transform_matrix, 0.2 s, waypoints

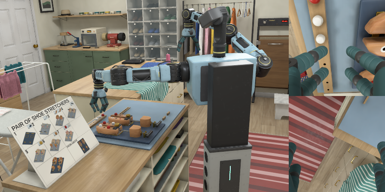R 464 59 1296, 2 1 -100, 0 100 1, 112, tips 19 -66 131, 19 66 131, -19 66 131, -19 -66 131. L 305 656 980, -12 6 -99, -51 -86 1, 25, tips 19 21 131, 19 -21 131, -19 -21 131, -19 21 131. Base. Camera -1408 498 1605, 95 -7 -31, -9 -99 -5
right matrix: -1.000 0.000 0.015 0.464 0.000 1.000 0.010 0.059 -0.015 0.010 -1.000 1.296; gripper: 0.112; thumb: 0.019 -0.066 0.131; index: 0.019 0.066 0.131; middle: -0.019 0.066 0.131; ring: -0.019 -0.066 0.131
left matrix: 0.853 -0.507 -0.122 0.305 -0.503 -0.862 0.059 0.656 -0.135 0.010 -0.991 0.980; gripper: 0.025; thumb: 0.019 0.021 0.131; index: 0.019 -0.021 0.131; middle: -0.019 -0.021 0.131; ring: -0.019 0.021 0.131
base: 0.000 0.000 0.000

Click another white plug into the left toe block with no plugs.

right matrix: -1.000 0.000 0.014 0.464 0.000 1.000 0.010 0.058 -0.014 0.010 -1.000 1.296
left matrix: 0.909 -0.397 -0.129 0.313 -0.392 -0.918 0.061 0.690 -0.142 -0.005 -0.990 0.961; gripper: 0.026
